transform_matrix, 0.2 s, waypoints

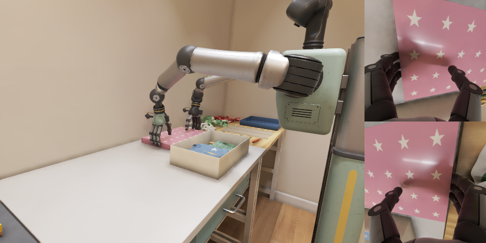R 682 -221 45, 0 24 -97, 1 -97 -24, 101, tips 0 -60 145, 23 59 147, 0 59 147, -23 59 147. L 684 75 46, -1 -25 -97, 1 -97 25, 101, tips 0 60 145, 23 -59 146, 0 -59 146, -23 -59 146. Base. Camera 15 916 352, 54 -82 -19, -83 -55 5
right matrix: 1.000 0.011 -0.001 0.682 0.011 -0.971 0.238 -0.221 0.002 -0.238 -0.971 0.045; gripper: 0.101; thumb: 0.000 -0.060 0.145; index: 0.023 0.059 0.147; middle: 0.000 0.059 0.147; ring: -0.023 0.059 0.147
left matrix: 1.000 0.012 -0.006 0.684 0.010 -0.969 -0.245 0.075 -0.009 0.245 -0.969 0.046; gripper: 0.101; thumb: 0.000 0.060 0.145; index: 0.023 -0.059 0.146; middle: 0.000 -0.059 0.146; ring: -0.023 -0.059 0.146
base: 0.000 0.000 0.000

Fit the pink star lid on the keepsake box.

right matrix: 1.000 0.021 -0.001 0.682 0.020 -0.967 0.255 -0.215 0.004 -0.255 -0.967 0.060; gripper: 0.085; index: 0.023 0.048 0.148; middle: 0.000 0.049 0.148; ring: -0.023 0.049 0.148
left matrix: 1.000 0.004 -0.007 0.683 0.002 -0.965 -0.262 0.068 -0.008 0.262 -0.965 0.061; gripper: 0.085; index: 0.023 -0.049 0.148; middle: 0.000 -0.048 0.148; ring: -0.023 -0.048 0.148
